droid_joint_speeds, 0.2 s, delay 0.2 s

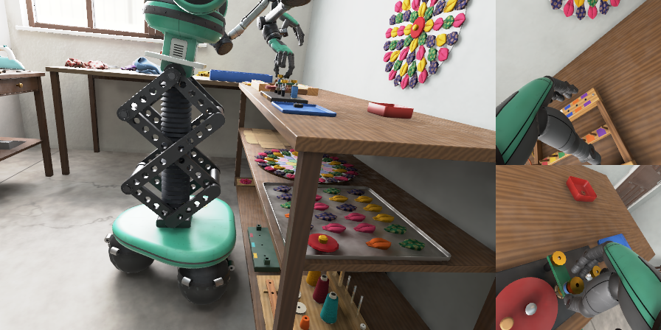R joints 101 -3 -101 99 75 -111 152, 381 70 899, -1 1 -100, 61 -79 -1, 35, tips 16 20 125, 23 71 126, 6 71 125, -10 40 66, -22 39 59. L joints 30 59 13 117 61 -99 16, 468 392 1051, 0 0 -100, -100 0 0, 96, tips 15 12 123, 21 -106 124, 4 -106 125, -13 -107 122, -28 -104 102. Torso joints 232. Base. Camera 119 -1169 916, 12 94 -31, 99 -10 9

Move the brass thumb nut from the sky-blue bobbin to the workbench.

[0.00, -0.01, 0.00, 0.01, 0.00, 0.00, 0.02, 0.75, 0.001, 0.034, -0.005, 0.000, -0.006, -0.005, 0.000, -0.001, -0.002, 0.000, 0.000, 0.000, 0.000, 0.000, 0.000, -0.01, 0.00, 0.02, 0.01, 0.00, 0.00, 0.00, 0.00, 0.000, 0.000, 0.000, 0.000, 0.000, 0.000, 0.000, 0.000, 0.000, 0.000, 0.000, 0.000, 0.000, 0.000, 0.000, 0.000, 0.000, 0.000, 0.00]
